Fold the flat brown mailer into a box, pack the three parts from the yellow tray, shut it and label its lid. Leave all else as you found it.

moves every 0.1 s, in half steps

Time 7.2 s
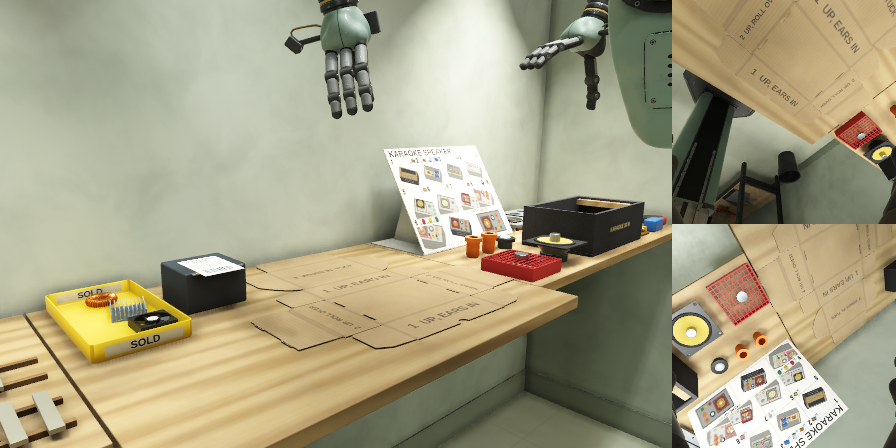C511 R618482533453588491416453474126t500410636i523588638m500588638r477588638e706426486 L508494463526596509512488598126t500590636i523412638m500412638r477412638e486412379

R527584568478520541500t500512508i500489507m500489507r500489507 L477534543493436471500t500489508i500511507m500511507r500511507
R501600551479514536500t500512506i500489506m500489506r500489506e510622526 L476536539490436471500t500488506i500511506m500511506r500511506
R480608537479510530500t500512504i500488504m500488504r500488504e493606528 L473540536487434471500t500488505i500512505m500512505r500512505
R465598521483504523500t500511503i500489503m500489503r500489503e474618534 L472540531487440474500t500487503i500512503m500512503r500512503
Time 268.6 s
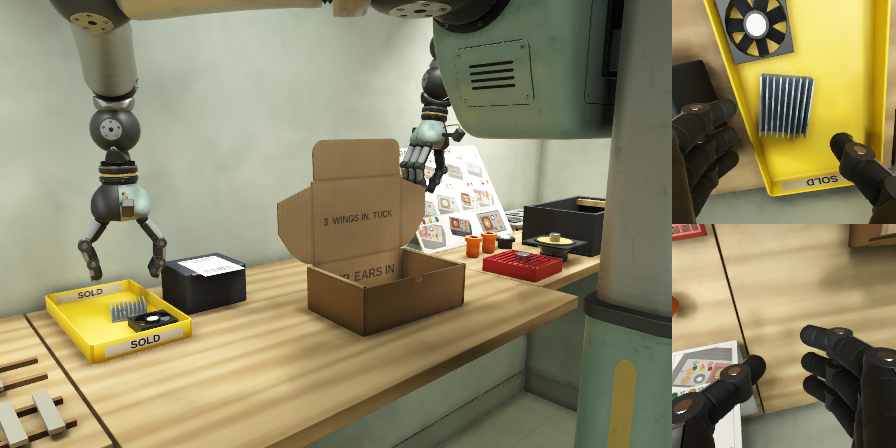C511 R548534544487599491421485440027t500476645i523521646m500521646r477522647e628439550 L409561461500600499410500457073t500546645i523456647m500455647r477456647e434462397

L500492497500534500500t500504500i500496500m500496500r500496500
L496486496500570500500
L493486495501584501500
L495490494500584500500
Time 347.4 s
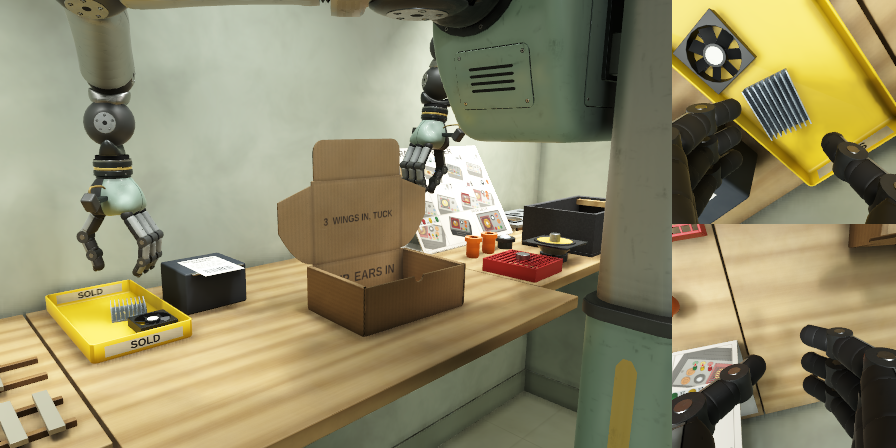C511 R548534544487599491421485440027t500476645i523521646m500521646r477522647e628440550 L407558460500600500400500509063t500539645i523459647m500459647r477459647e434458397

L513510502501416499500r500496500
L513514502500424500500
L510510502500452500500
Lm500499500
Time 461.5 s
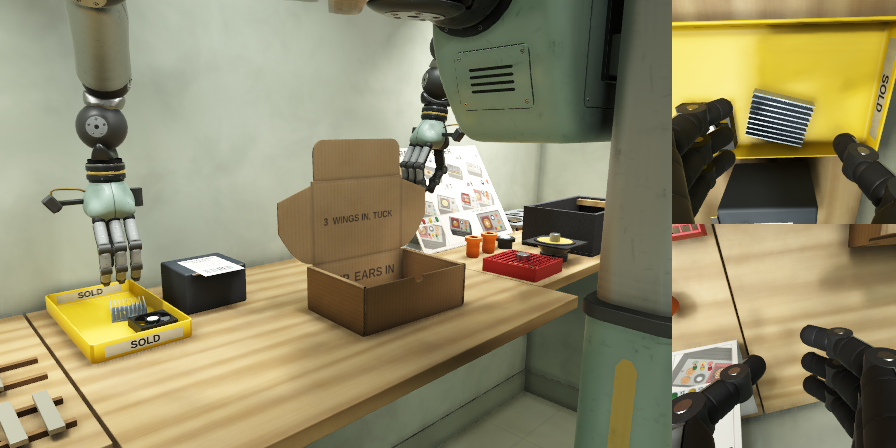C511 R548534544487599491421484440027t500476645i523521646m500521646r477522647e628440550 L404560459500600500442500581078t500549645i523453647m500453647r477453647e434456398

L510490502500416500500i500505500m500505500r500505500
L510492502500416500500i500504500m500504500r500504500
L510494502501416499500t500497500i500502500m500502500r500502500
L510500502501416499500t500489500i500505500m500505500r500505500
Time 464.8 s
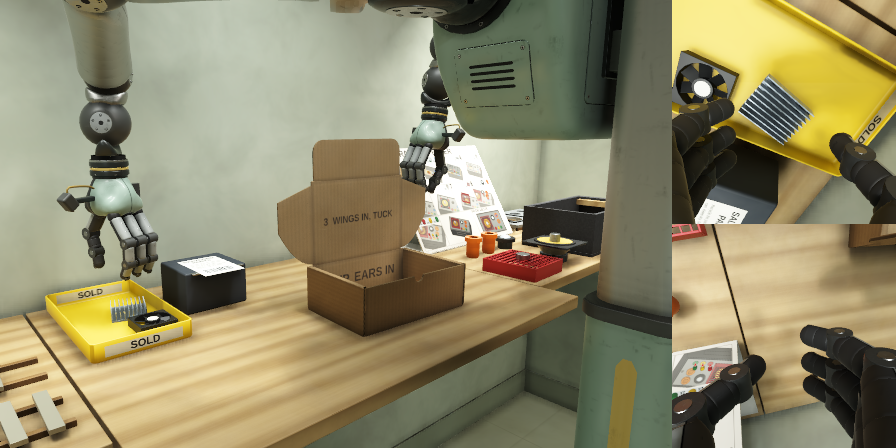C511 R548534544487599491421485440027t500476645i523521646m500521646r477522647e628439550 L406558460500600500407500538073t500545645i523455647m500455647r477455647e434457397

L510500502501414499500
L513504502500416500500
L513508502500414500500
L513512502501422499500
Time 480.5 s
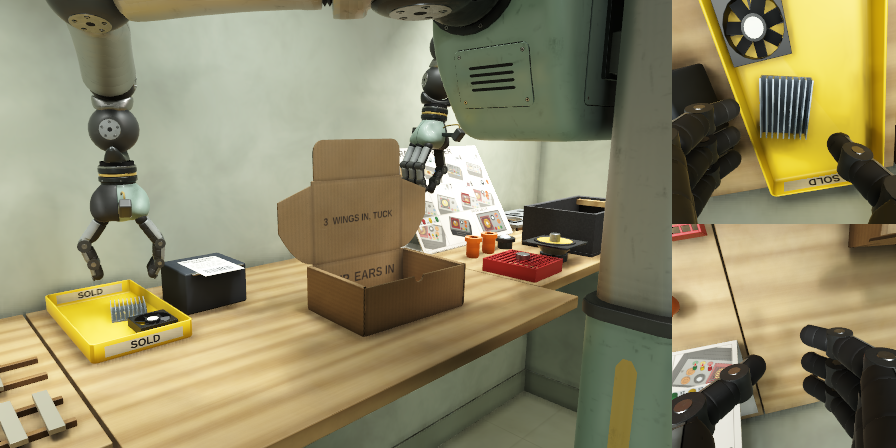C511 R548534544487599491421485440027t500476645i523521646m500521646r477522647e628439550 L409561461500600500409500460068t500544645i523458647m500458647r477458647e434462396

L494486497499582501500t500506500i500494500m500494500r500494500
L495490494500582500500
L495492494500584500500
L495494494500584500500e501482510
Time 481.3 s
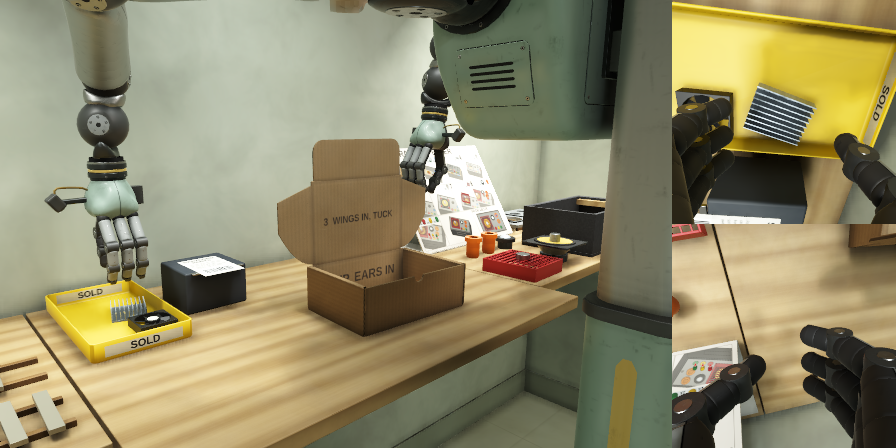C511 R548534544487599491421485440027t500476645i523521646m500521646r477522647e628439550 L405559459500600500437500578080t500550645i523452647m500452647r477452647e434456398

L496508496499550501500
L499502499
hold
hold
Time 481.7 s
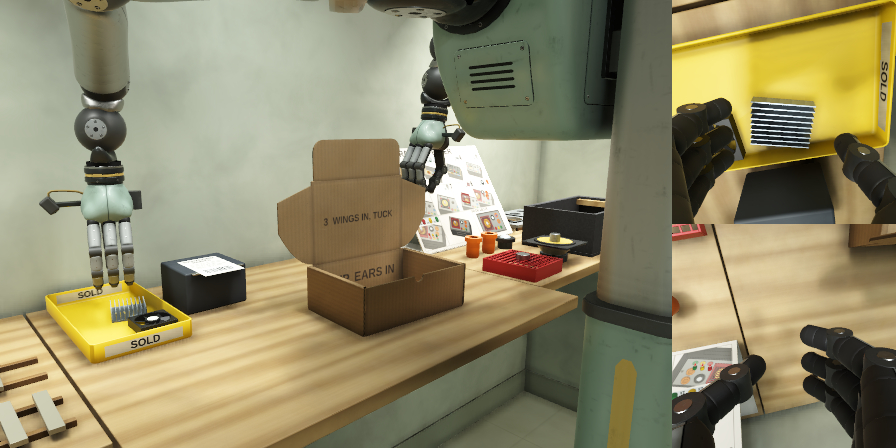C511 R548534544487599491421485440027t500476645i523521646m500521646r477522647e628439550 L404561459500600500456500590080t500550645i523452647m500452647r477452647e434456399

L504492499500466500500t500497500i500502500m500502500r500502500
L508486500501430499500t500496500i500501500m500501500r500501500
L510486502503418500500t500490500i500504500m500504500r500504500
L508490500500418500500t500499500i500502500m500502500r500502500e500506503
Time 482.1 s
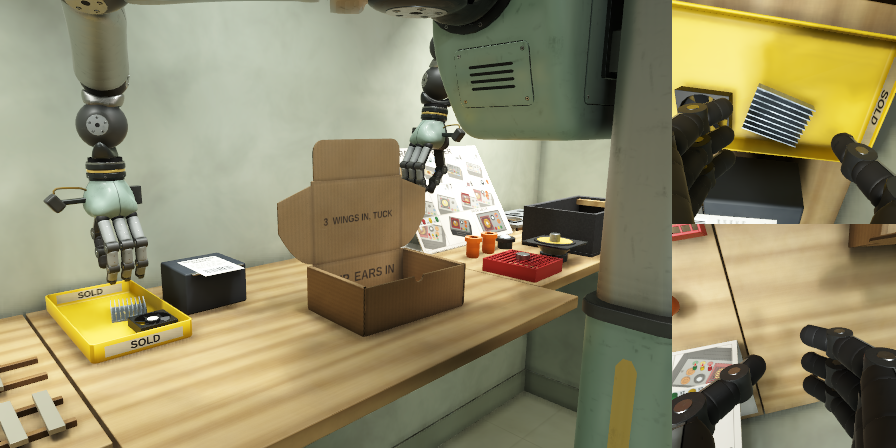C511 R548534544487599491421485440027t500476645i523521646m500521646r477522647e628439550 L405559459500600500424500565075t500546645i523453647m500453647r477453647e434457397

L507492502500416500500t500495500i500504500m500504500r500504500e501502507
L508494503500416500500t500503500i500501500m500501500r500501500
L511500503500416500500
L513506502501418499500i500499500m500499500r500499500
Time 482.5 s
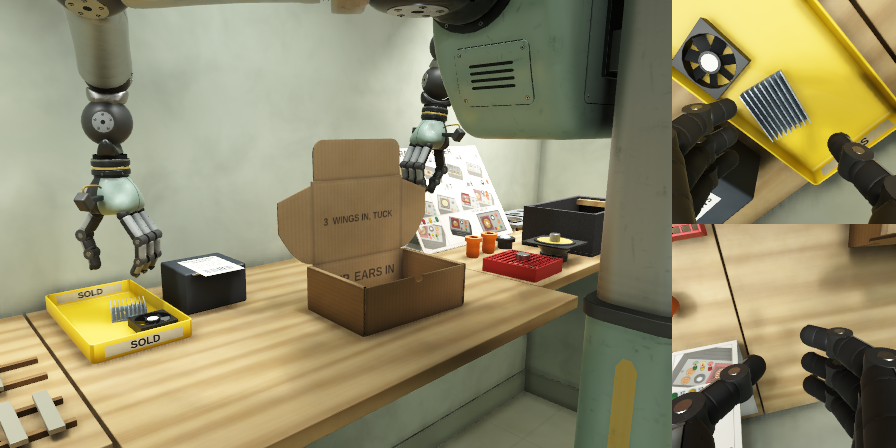C511 R548534544487599491421485440027t500476645i523521646m500521646r477522647e628439550 L406558460500600500401500516071t500544645i523456647m500456647r477456647e434459397

L511510503501416499500
L510512502500422500500
L507508502500450500500
hold
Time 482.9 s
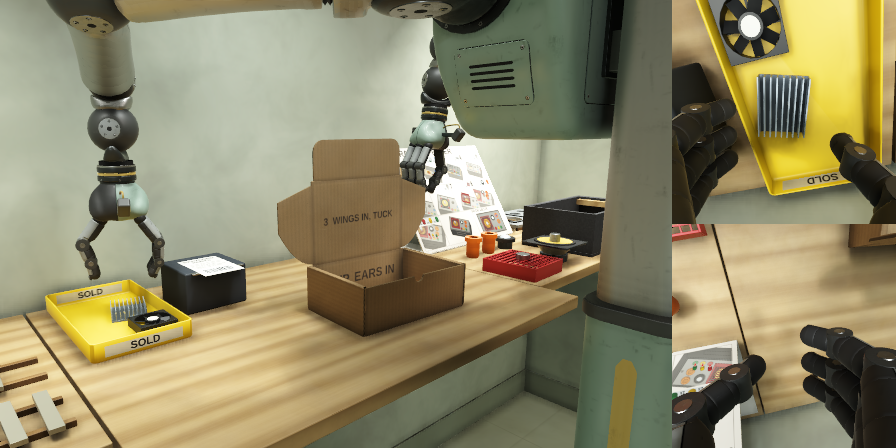C511 R548534544487599491421485440027t500476645i523521646m500521646r477522647e628439550 L408561461500600500409500458074t500546645i523455647m500455647r477455647e434463397

hold
hold
L500492497500534500500t500504500i500497500m500497500r500497500
L496488496500568500500i500496500m500496500
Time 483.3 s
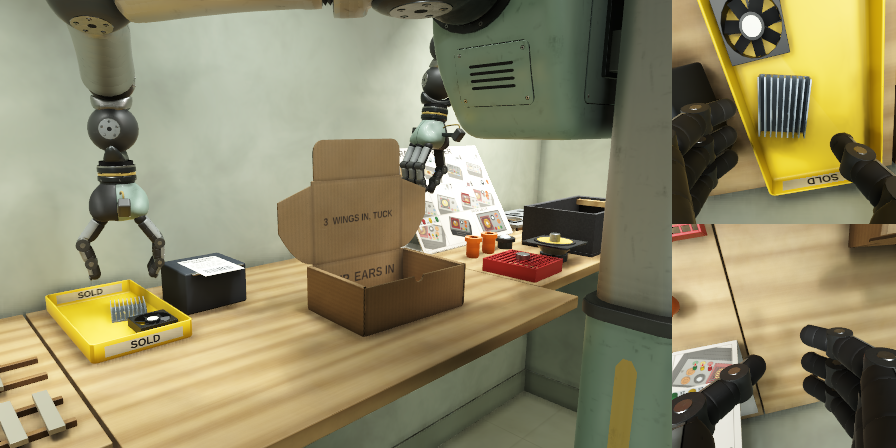C511 R548534544487599491421485440027t500476645i523521646m500521646r477522647e628439550 L408560461500600500406500466075t500547645i523455647m500455647r477455647e434462397

L496486496500582500500i500497500m500497500r500497500
L496488496500582500500e500482508
L496492496500584503500e498482507
L494494497500582503500e500486508
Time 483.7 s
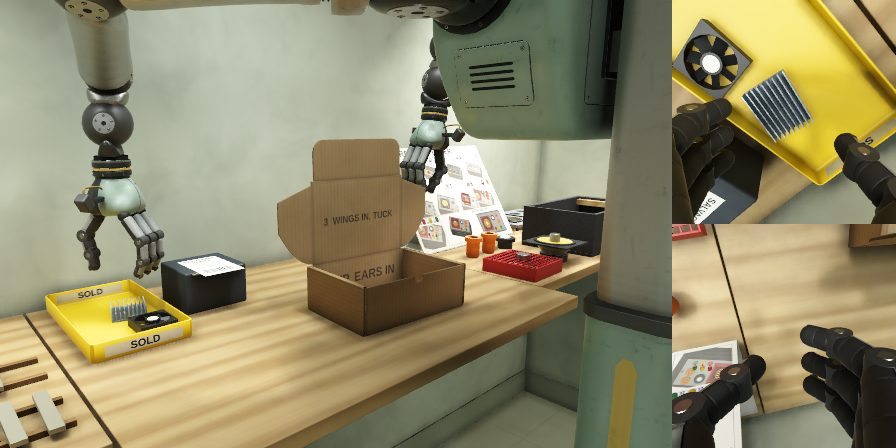C511 R548534544487599491421485440027t500476645i523521646m500521646r477522647e628439550 L407558460500600500402500518080t500550645i523452647m500452647r477452647e434459397

L493498495500582500500
L495504494500584500500
L495510494500584500500
L493512495499578501500
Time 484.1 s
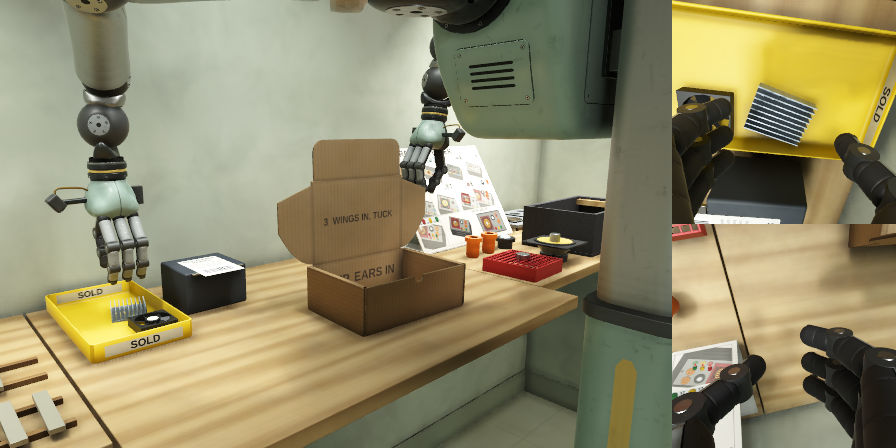C511 R548534544487599491421485440027t500476645i523521646m500521646r477522647e628439550 L405559459500600500431500572080t500550645i523452647m500452647r477452647e434457397

L496508496499548501500
hold
hold
hold
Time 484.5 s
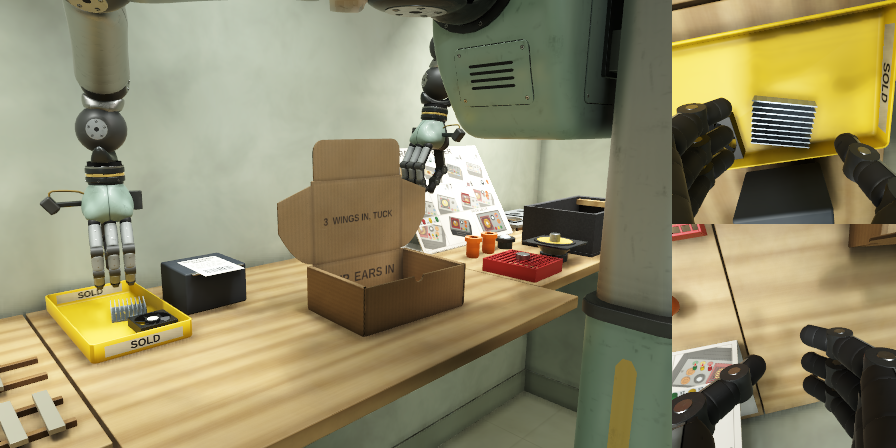C511 R548534544487599491421485440027t500476645i523521646m500521646r477522647e628439550 L404561459500600500454500589080t500550645i523452647m500452647r477452647e434457398

L506492500501466499500t500497500i500503500m500503500r500503500e501498504
L508488503501432499500t500493500
L508486503500418500500t500497500i500501500m500501500r500501500
L510490499500418500500t500498500i500501500m500501500r500501500
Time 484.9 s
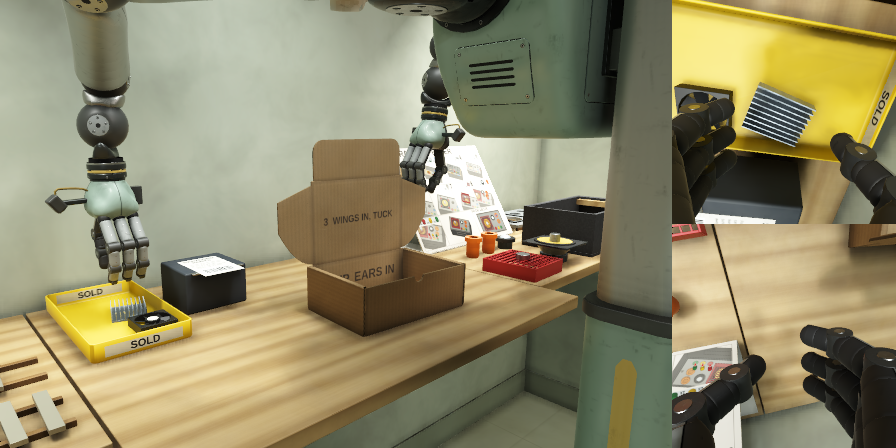C511 R548534544487599491421485440027t500476645i523521646m500521646r477522647e628439550 L405559459500600500423500564074t500546645i523454647m500454647r477454647e434457397

L510492502500418500500t500492500i500505500m500505500r500505500
L511496501500418500500t500501500i500501500m500501500r500501500
L510498502500418500500
L513504502500418500500
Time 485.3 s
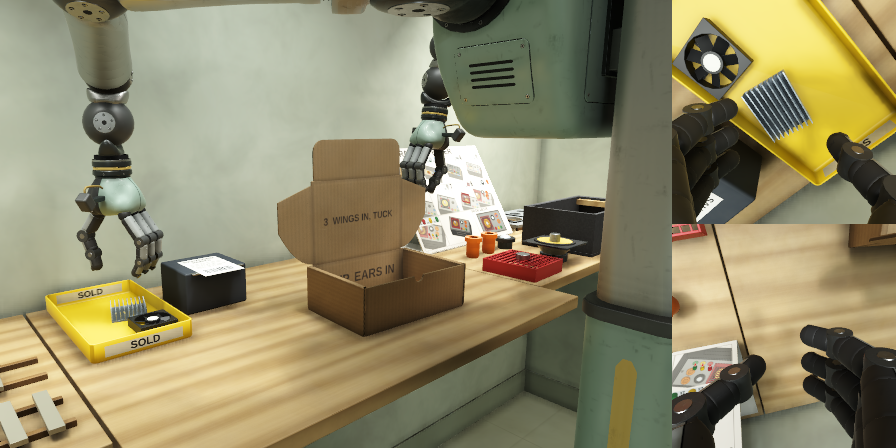C511 R548534544487599491421485440027t500476645i523521646m500521646r477522647e628439550 L407558460500600500400500508071t500544645i523456647m500456647r477456647e434460396

L513510505500418500500e502512509
L513514502501422499500e500510508
L507508502501450499500e503512503
Le500506508
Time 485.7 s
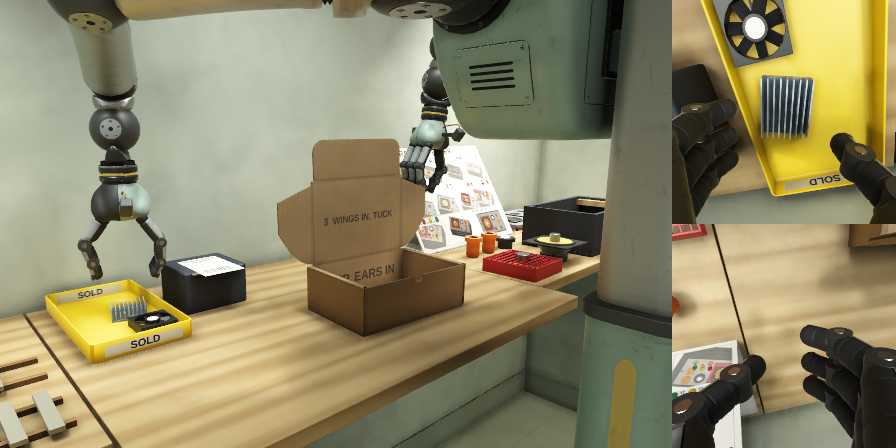C511 R548534544487599491421485440027t500476645i523521646m500521646r477522647e628439550 L409561461500600500409500459073t500546645i523455647m500455647r477455647e434462396

hold
hold
L500492497501534501500t500502500i500498500m500498500r500498500
L496486496500570503500t500504500i500496500m500496500r500496500
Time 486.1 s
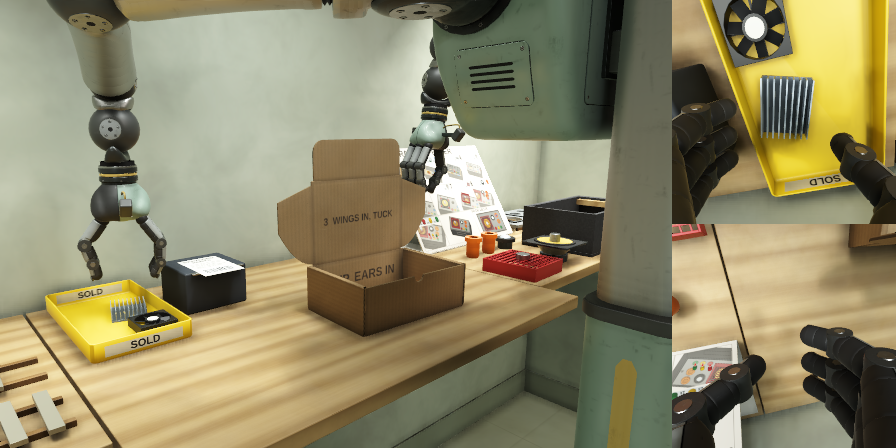C511 R548534544487599491421485440027t500476645i523521646m500521646r477522647e628439550 L409561461500600500406500466074t500547645i523455647m500455647r477455647e434462396

L495484494499584501500
L496488496500584500500
L494492497500584500500t500501500
L493496495499584501500
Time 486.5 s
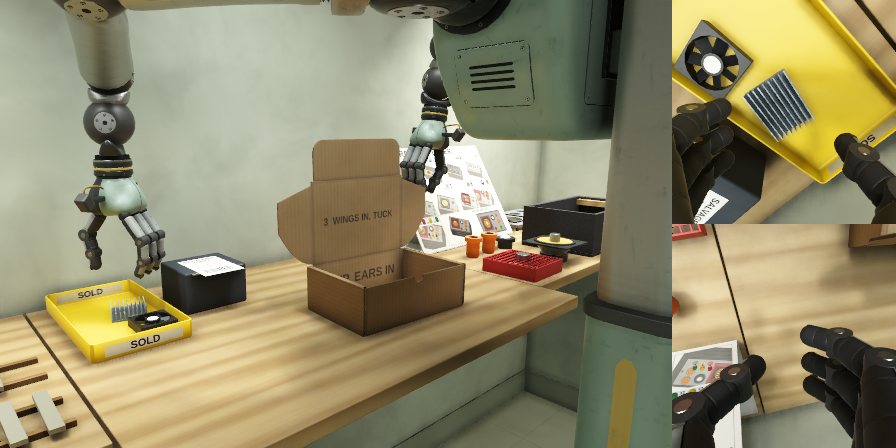C511 R548534544487599491421485440027t500476645i523521646m500521646r477522647e628439550 L407558460500600500404500528080t500550645i523452647m500452647r477452647e434459396

L492500494499584501500e499482514
L492504494500582500500e501488513
L490508495500582500500e499492514
L492514494500578500500
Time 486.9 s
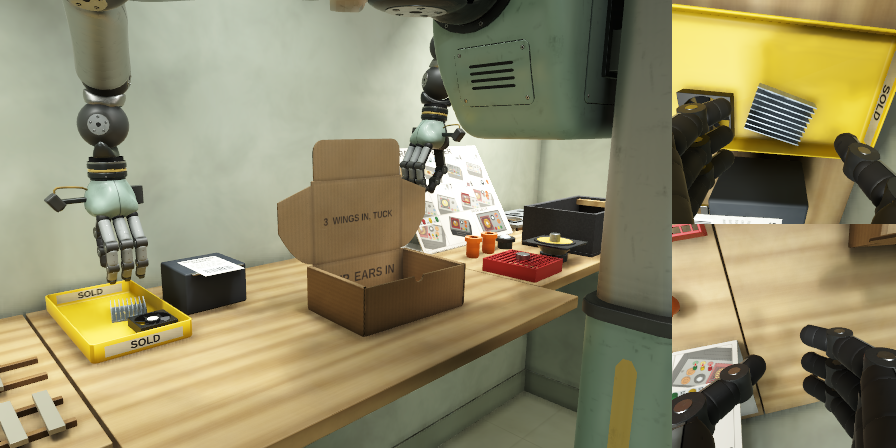C511 R548534544487599491421485440027t500476645i523521646m500521646r477522647e628439550 L405560459501600500438500579080t500550645i523452647m500452647r477452647e434456398

L496508496500550500500
hold
L501498499501502501500
hold
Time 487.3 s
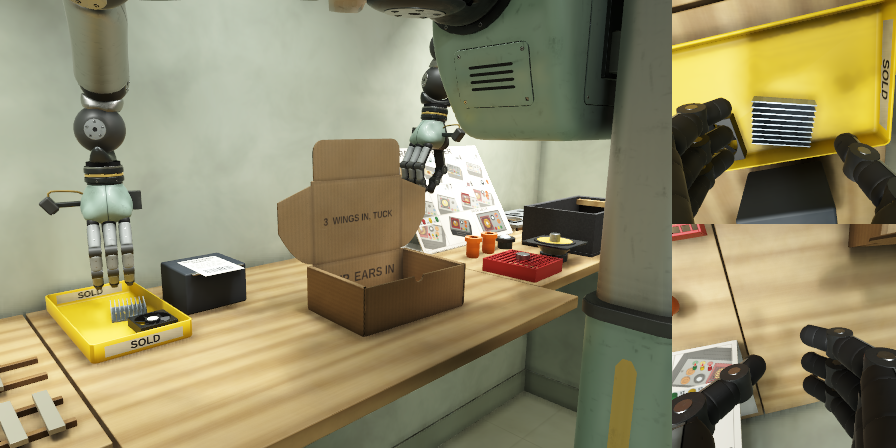C511 R548534544487599491421485440027t500476645i523521646m500521646r477522647e628439550 L404561459500600500457500590080t500550645i523452647m500452647r477452647e434456398

hold
L506492500500464500500t500498500i500502500m500502500r500502500
L507486502500430500500t500495500i500505500m500505500r500505500
L510486502500416500500
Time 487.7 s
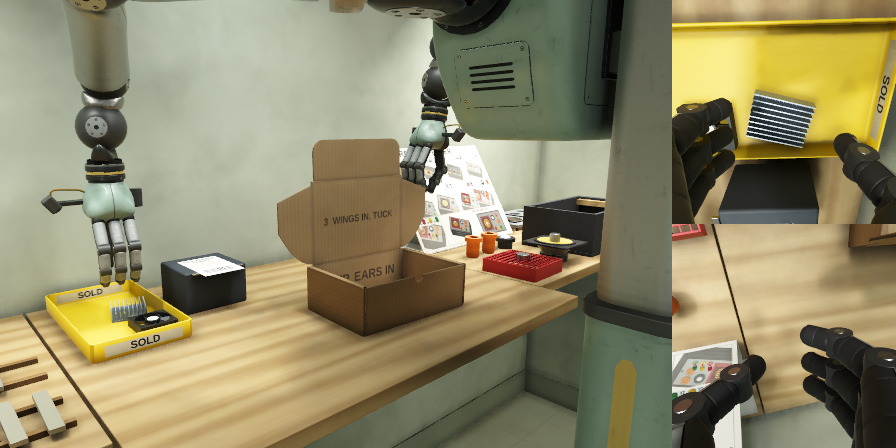C511 R548534544487599491421485440027t500476645i523521646m500521646r477522647e628439550 L404560459500600500436500577077t500548645i523453647m500453647r477453647e434456397

L510490502500414500500i500505500m500505500r500505500
L508492500500416500500i500504500m500504500r500504500
L508494500501416499500t500498500
L511500503501416499500t500497500
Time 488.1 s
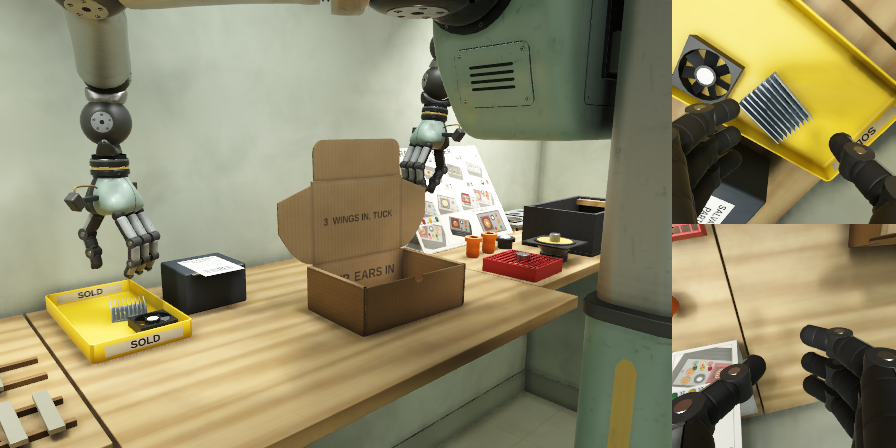C511 R548534544487599491421485440027t500476645i523521646m500521646r477522647e628439550 L406558460500600500403500523069t500545645i523458647m500458647r477458647e434459396

L511504503500416500500t500495500i500503500m500503500r500503500e499508511
L513510505500416500500t500499500i500501500m500501500r500501500
L513512505500420500500t500497500i500502500m500502500r500502500
L508510500500450500500t500499500i500499500m500499500r500499500
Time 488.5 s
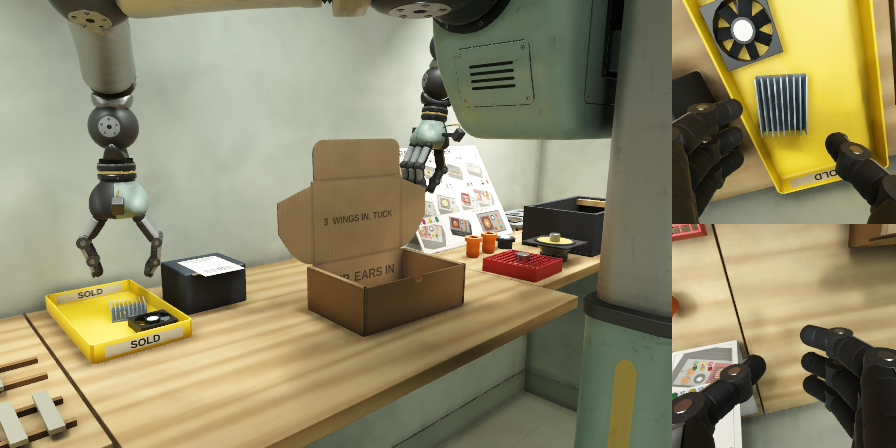C511 R548534544487599491421485440027t500476645i523521646m500521646r477522647e628439550 L408560461500600500405500469065t500542645i523460647m500460647r477460647e434462397

Lt500499500
Lt500501500i500499500m500499500r500499500
L501498499500500500500
L501496499500506500500t500502500i500498500m500498500r500498500
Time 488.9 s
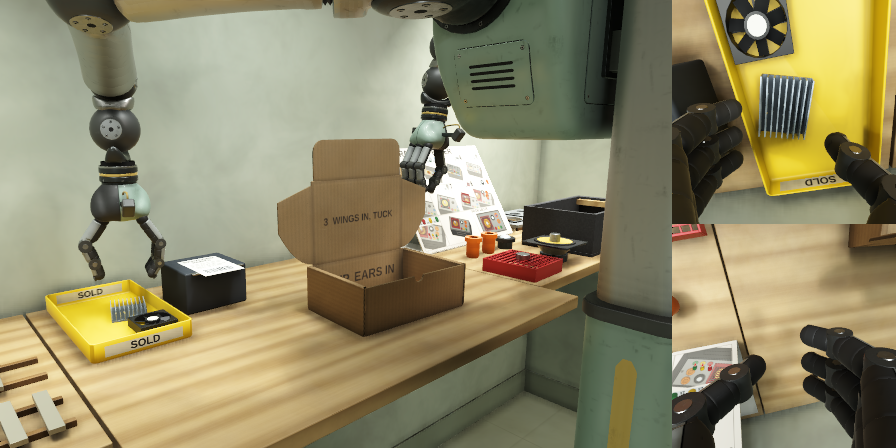C511 R548534544487599491421485440027t500476645i523521646m500521646r477522647e628439550 L409561461500600500410500456065t500542645i523459647m500460647r477460647e434462397

L500492497500536500500t500505500i500495500m500495500r500495500
L496488496500566500500t500508500i500492500m500492500r500492500
L493486495500582500500
L493488495500584500500i500496500r500496500
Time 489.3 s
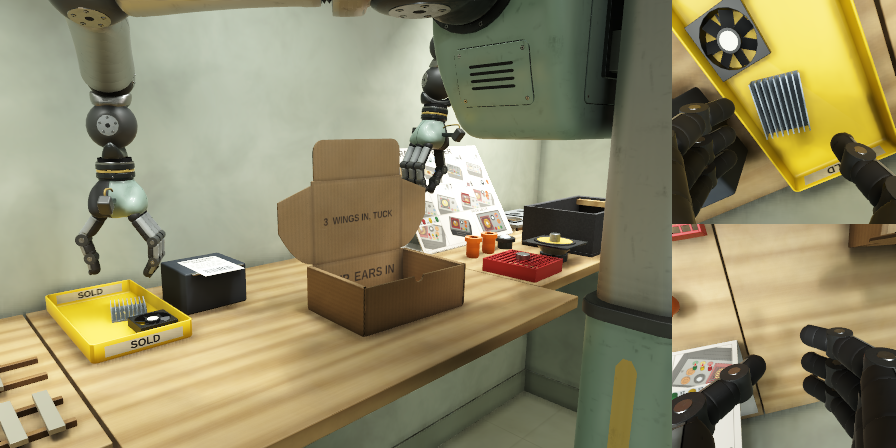C511 R548534544487599491421485440027t500476645i523521646m500521646r477522647e628439550 L407559460500600500400500495077t500548645i523453647m500453647r477453647e434460396

L494492497500586500500
L496494496500584500500e502484509
L495498494499584501500
L492502494500586503500
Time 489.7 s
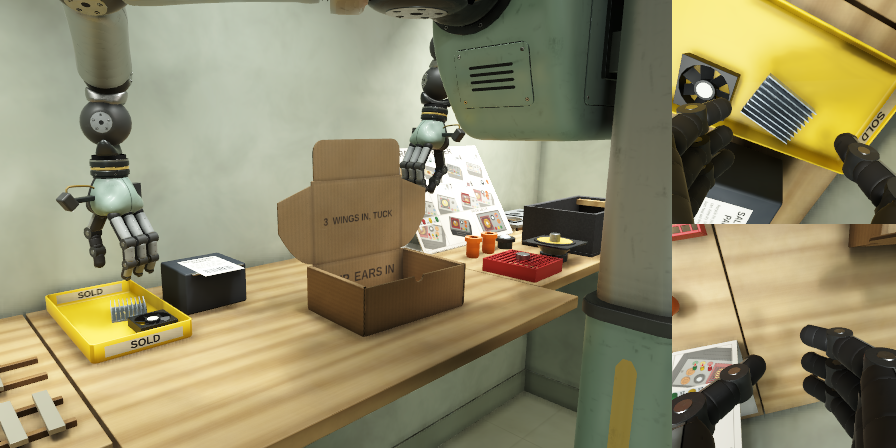C511 R548534544487599491421485440027t500476645i523521646m500521646r477522647e628439550 L406558460500600500417500555081t500550645i523452647m500452647r477452647e434457397

L490510495500586500500
L490514495500580500500
L497510497500548500500
L500502497
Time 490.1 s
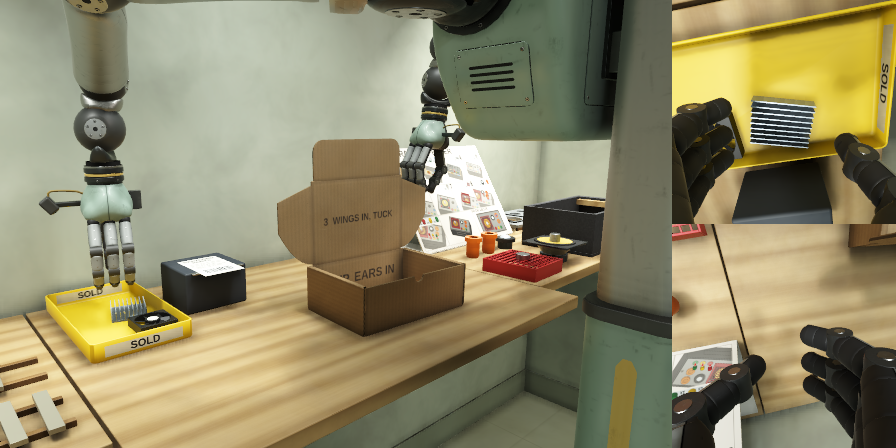C511 R548534544487599491421485440027t500476645i523521646m500521646r477522647e628439550 L404561459500600500454500589081t500550645i523452647m500452647r477452647e434457398

L501498499501502501500
hold
L501498499500500500500
hold
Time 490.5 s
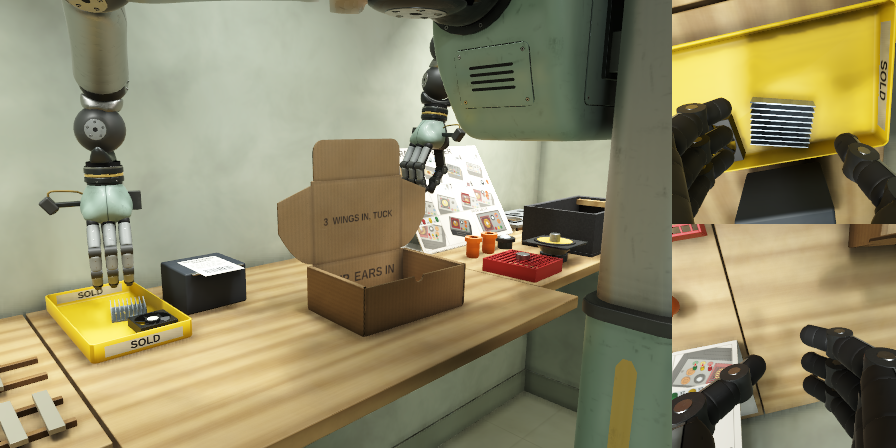C511 R548534544487599491421485440027t500476645i523521646m500521646r477522647e628439550 L404561459500600500457500590081t500550645i523452647m500452647r477452647e434457398

hold
L507492499500464500500t500497500i500501500m500502500r500502500
L510486502500430500500t500496500m500501500r500501500e500502503
L510486502500418500500t500490500i500504500m500504500r500504500e498500504
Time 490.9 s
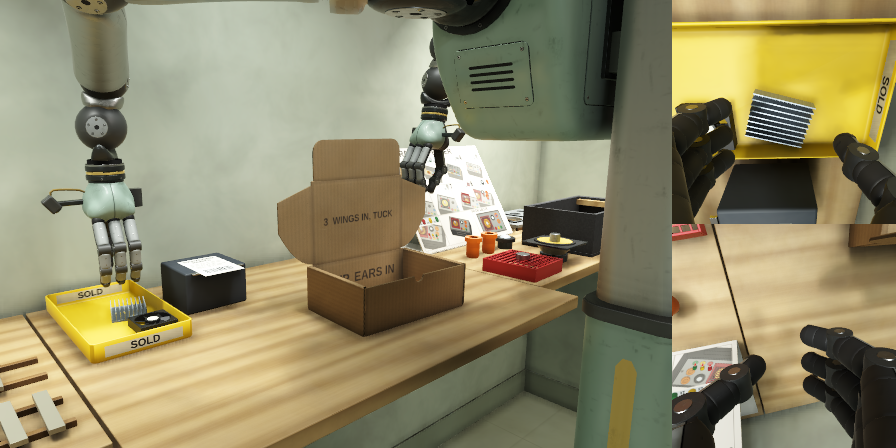C511 R548534544487599491421485440027t500476645i523521646m500521646r477522647e628439550 L404560459500600500435500576078t500548645i523452647m500452647r477453647e434457398

L511488503500416500500t500499500i500502500m500503500r500502500
L511492503500414500500t500496500i500503500m500503500r500503500
L510496502500416500500t500503500i500501500m500501500r500501500
L511500501501416499500
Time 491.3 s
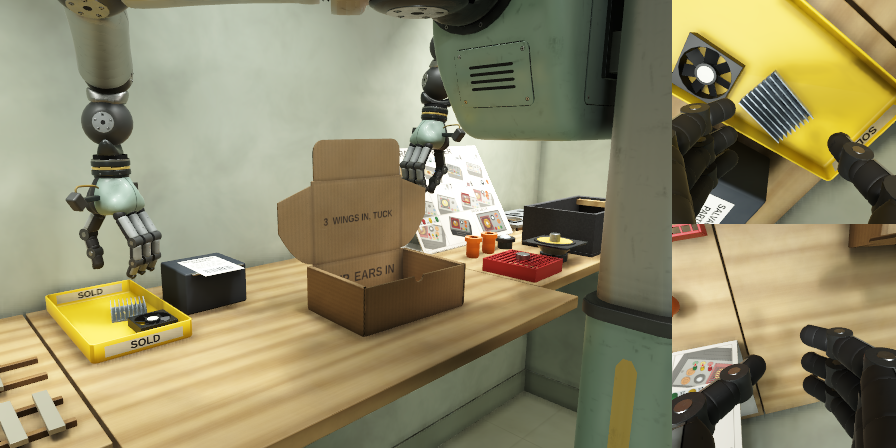C511 R548534544487599491421485440027t500476645i523521646m500521646r477522647e628439550 L406558460500600500405500531072t500544645i523455647m500455647r477455647e434459397

L513504502501416499500
L514510503500416500500
L513512505500424500500e502504511
L510508502500450500500e501490513
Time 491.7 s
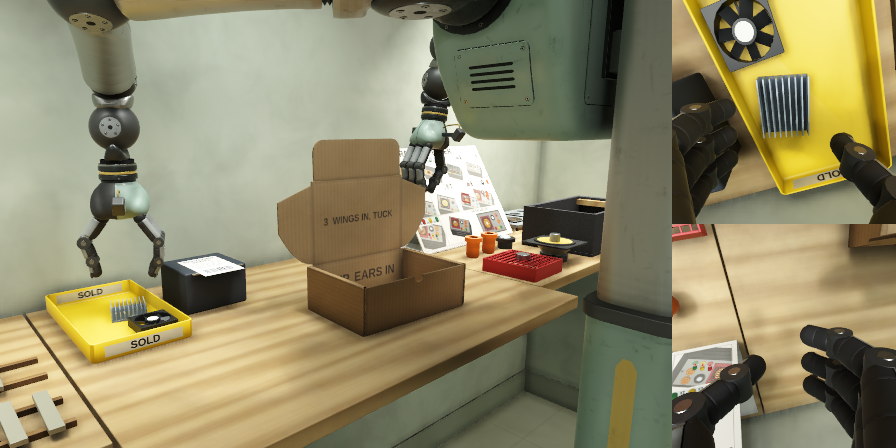C511 R548534544487599491421485440027t500476645i523521646m500521646r477522647e628439550 L409561461500600500407500464074t500546645i523455647m500455647r477455647e434462397

L504500502e499494511
L503500497500496500500
L501498499
hold
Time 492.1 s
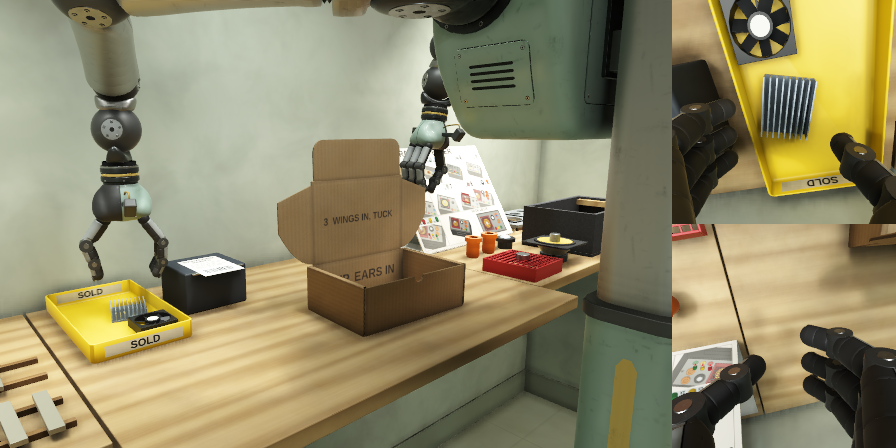C511 R548534544487599491421485440027t500476645i523521646m500521646r477522647e628439550 L409561461500600500410500456074t500547645i523455647m500455647r477455647e434461397

L501496499500508500500t500502500i500498500m500498500r500498500
L497492497500536500500t500504500i500497500m500496500r500496500
L496488496500566500500
L495486494501582501500r500498500
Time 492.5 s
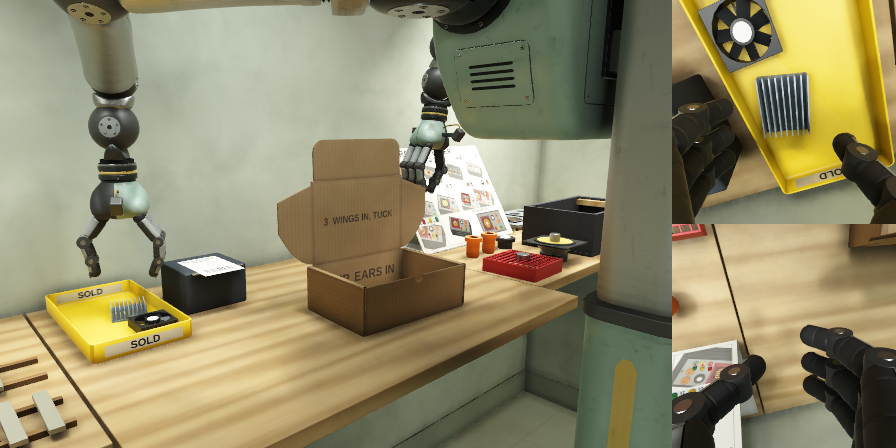C511 R548534544487599491421485440027t500476645i523521646m500521646r477522647e628439550 L408560461500600500402500480079t500549645i523453647m500452647r477452647e434459397

L495488494500584500500t500501500m500499500
L493490495499584501500i500499500e499484511
L495496494499586501500e499480511
L493500493500586500500
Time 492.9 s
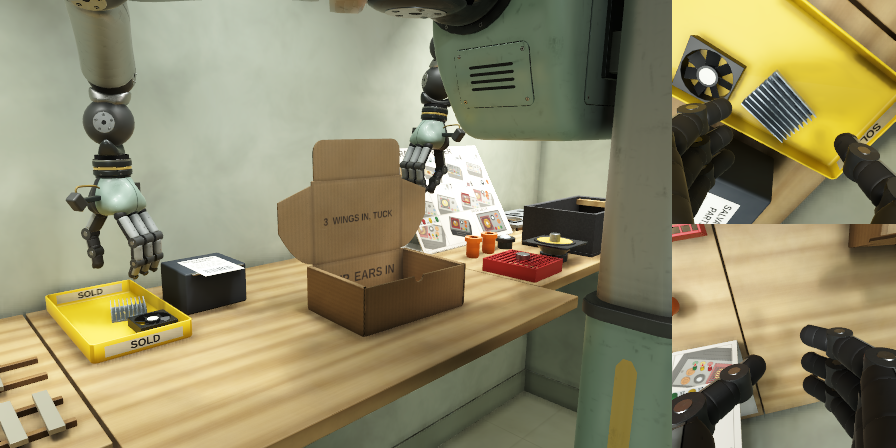C511 R548534544487599491421485440027t500476645i523521646m500521646r477522647e628439550 L407558460500600500409500542080t500550645i523452647m500452647r477452647e434456397

L492504494500584500500
L489510494500584500500
L489512494500578500500
L495508494501548501500
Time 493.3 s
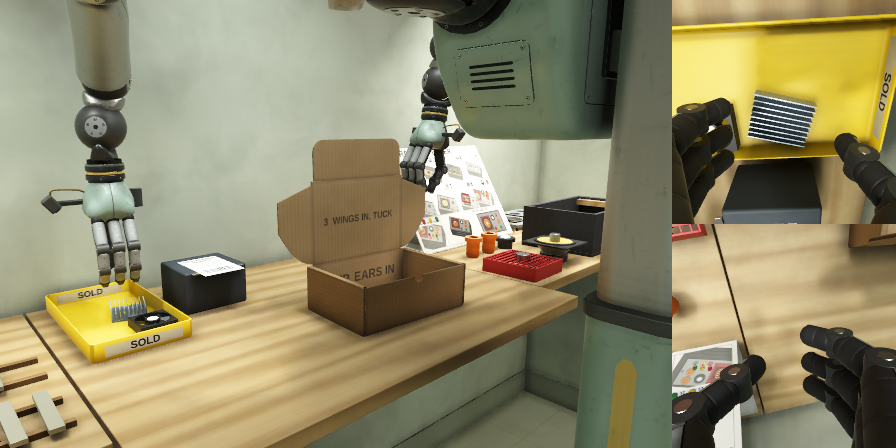C511 R548534544487599491421485440027t500476645i523521646m500521646r477522647e628439550 L404560459501600500450501586081t500550645i523452647m500452647r477452647e434454399

L500502497501518501500
hold
hold
L506492500500464500500t500498500i500501500m500502500r500502500
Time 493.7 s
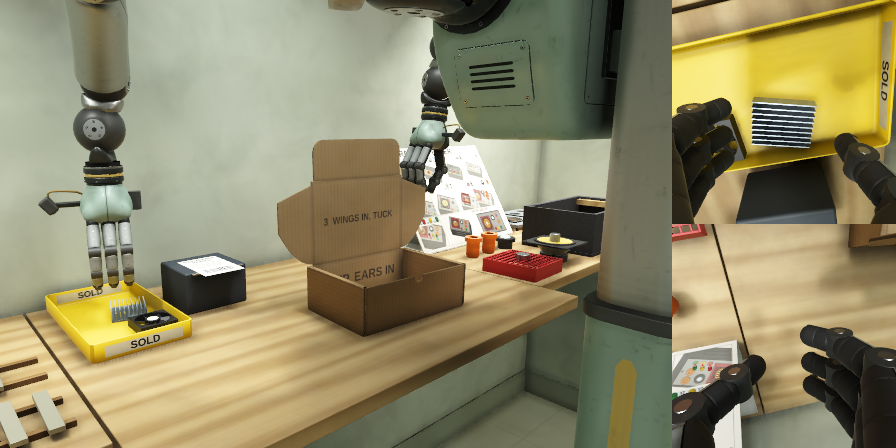C511 R548534544487599491421485440027t500476645i523521646m500521646r477522647e628439550 L404561459500600500457500590081t500550645i523452647m500452647r477452647e434454399

L510486502500430500500t500495500i500505500m500505500r500505500
L510486502500416500500
L510490502500414500500i500505500m500505500r500505500e501506504
L510492502500414500500i500505500m500504500r500504500e498504504
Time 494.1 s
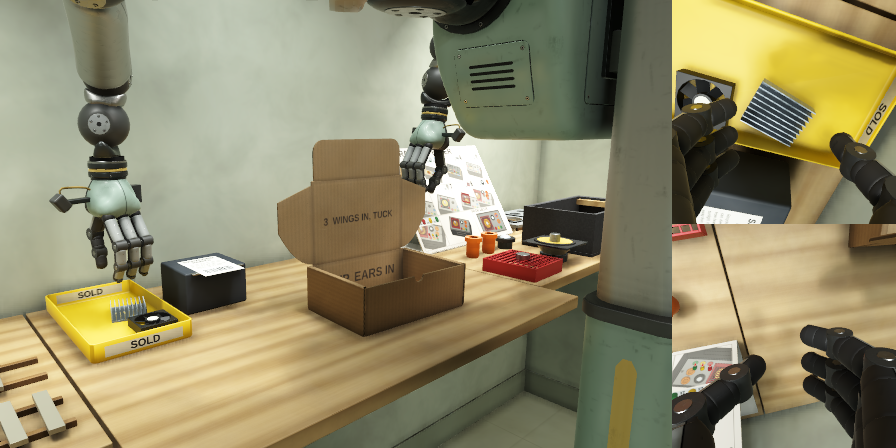C511 R548534544487599491421485440027t500476645i523521646m500521646r477522647e628439550 L405559459500600500419500559073t500546645i523456647m500456647r477456647e434456397

L510494502500416500500t500498500
L513500502501416499500t500498500i500502500m500502500
L511504503501414499500t500497500i500501500m500502500r500502500
L513510502500414500500t500491500i500504500m500505500r500505500
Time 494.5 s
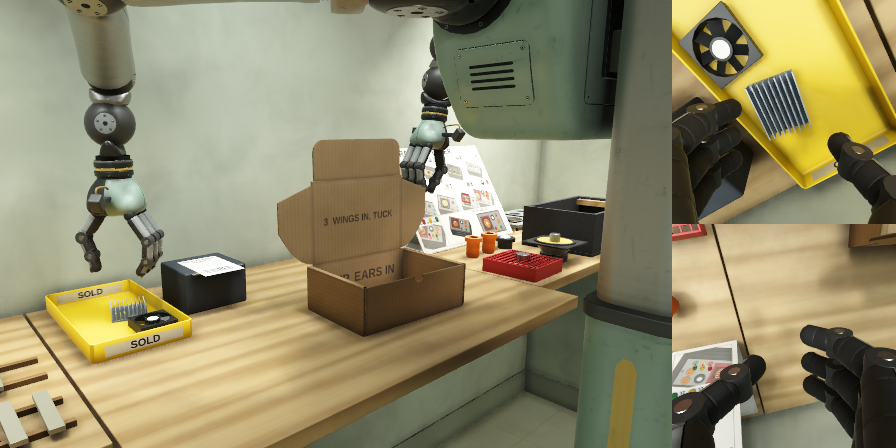C511 R548534544487599491421484440027t500476645i523521646m500521646r477522647e628439550 L407558460500600500400500499068t500544645i523459647m500459647r477459647e434458396

L513514502500422500500t500498500i500501500m500501500r500501500
L510510502500450500500r500499500
Li500498500m500498500
hold
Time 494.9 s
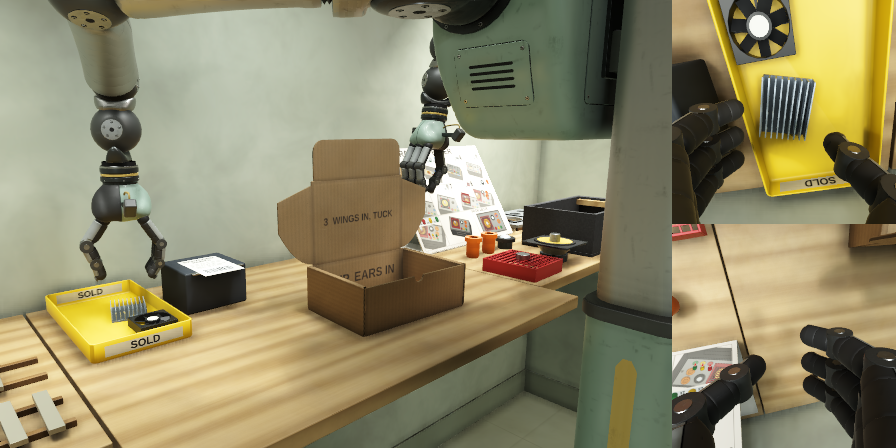C511 R548534544487599491421485440027t500476645i523521646m500521646r477522647e628439550 L409561461500600500411499454063t500541645i523461647m500460647r477460647e434461397

L501498499501500499500i500499500
hold
L501498499500500500500
L501496499500506500500t500502500i500498500m500498500r500498500
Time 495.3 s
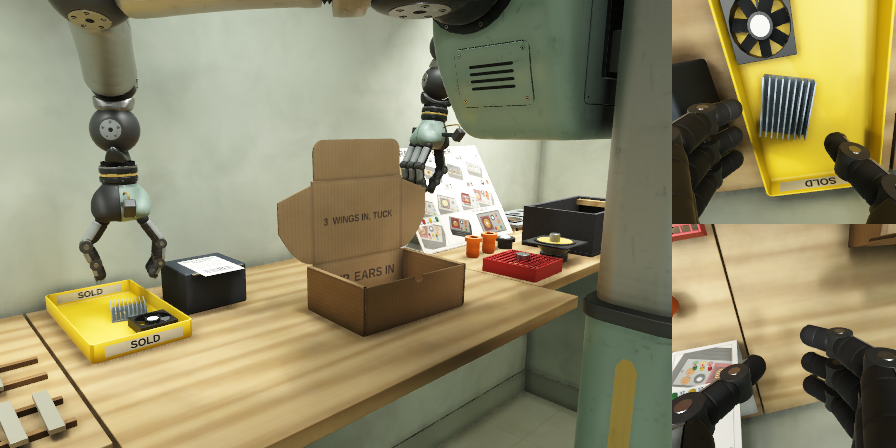C511 R548534544487599491421485440027t500476645i523521646m500521646r477522647e628439550 L409561461500600500411500454064t500542645i523460647m500460647r477460647e434461397

L499492499500536500500t500505500i500495500m500495500r500495500
L496486496499568501500t500508500i500492500m500492500r500492500e498484510
L495486494499582501500e501480510
L494488497500584500500t500505500e501480510
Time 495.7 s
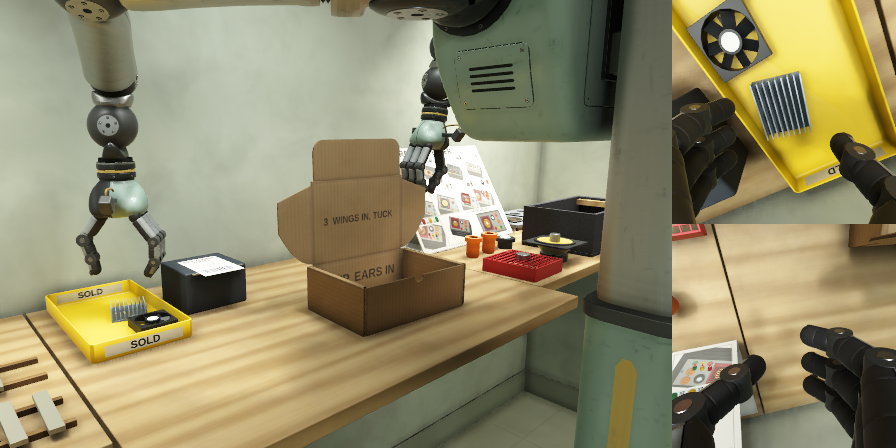C511 R548534544487599491421485440027t500476645i523521646m500521646r477522647e628439550 L408559460500600500400500495077t500547645i523453647m500453647r477453647e434458397

L494492497501584501500
L495496494500586500500
L492496497500582500500
L492504494499584501500
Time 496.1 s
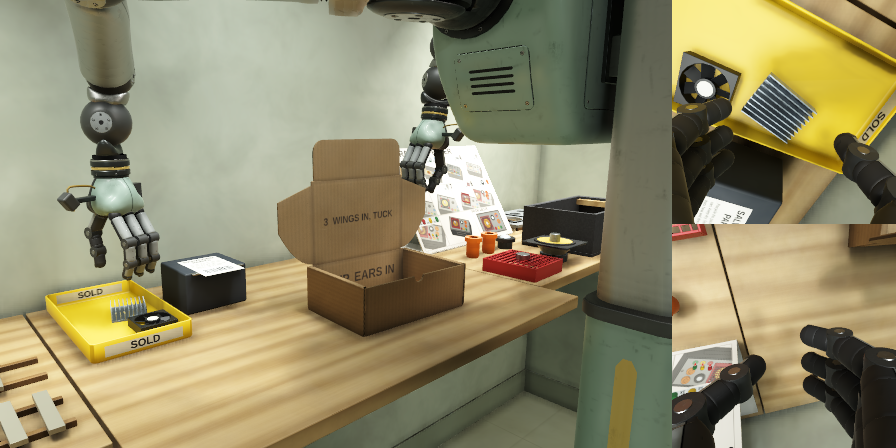C511 R548534544487599491421484440027t500476645i523521646m500521646r477522647e628440550 L406558460500600500416500554080t500550645i523452647m500452647r477452647e434455398

L490510495499586501500
L490512495500578500500
L496508496500550500500
L500502497
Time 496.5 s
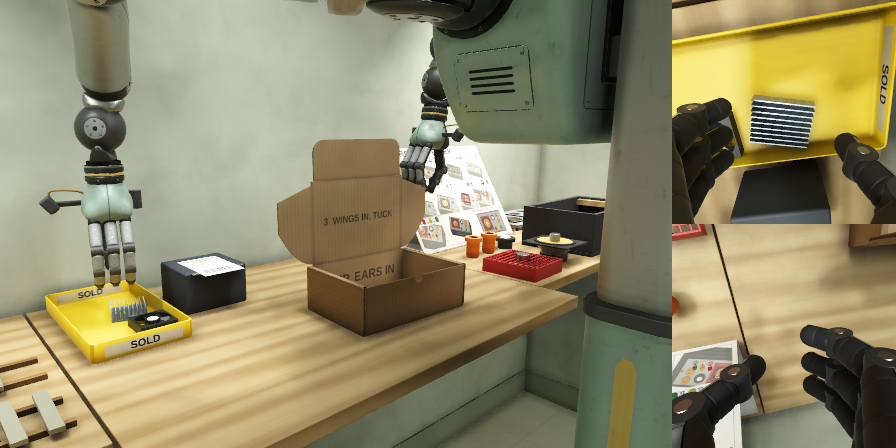C511 R548534544487599491421485440027t500476645i523521646m500521646r477522647e628440550 L404561459500600500453500588080t500550645i523452647m500452647r477452647e434455399

hold
hold
L506492500501464501500t500497500i500501500m500502500r500502500
L508488500501430501500t500495500i500505500m500505500r500505500
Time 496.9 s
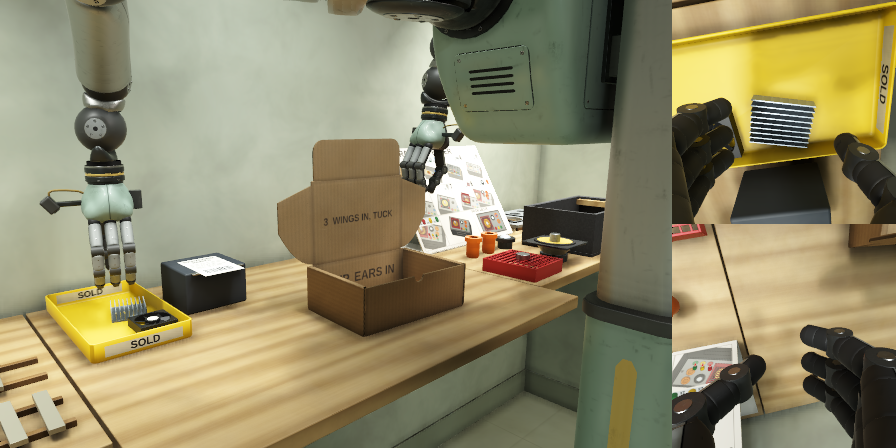C511 R548534544487599491421485440027t500476645i523521646m500521646r477522647e628440550 L404560459500600500447500585080t500549645i523452647m500452647r477452647e434455399

L508488500501418499500t500495500
L508488500501418499500m500504500r500504500
L508492500500416500500t500493500i500503500m500503500r500503500
L510496502500416500500t500502500i500501500m500501500r500501500
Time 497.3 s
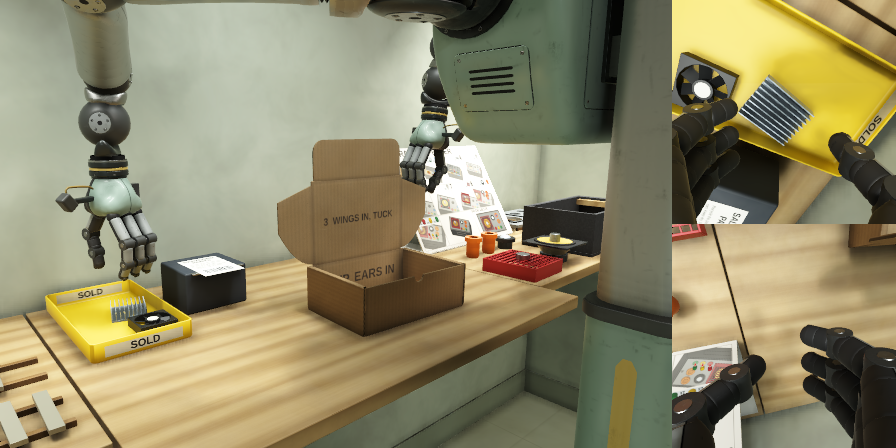C511 R548534544487599491421485440027t500476645i523521646m500521646r477522647e628440550 L406558459500600500408500539070t500544645i523457647m500457647r477457647e434457397

L511500503500416500500t500500499i500501500
L511504503501416499500t500501500e500512506
L513510502501418499500e497510508
L511512501500424500500
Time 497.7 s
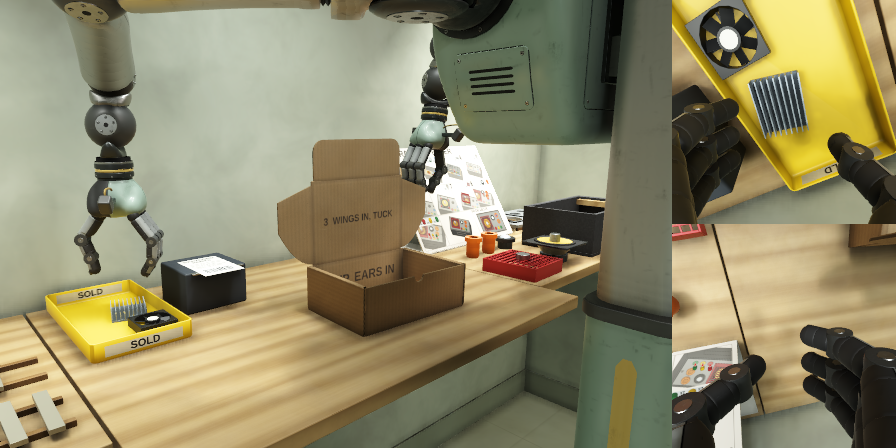C511 R548534544487599491421485440027t500476645i523521646m500521646r477522647e628440550 L408560460500600500403500478070t500544645i523457647m500457647r477457647e434460396

L507508502500452500500
L503502500500482500500
hold
hold
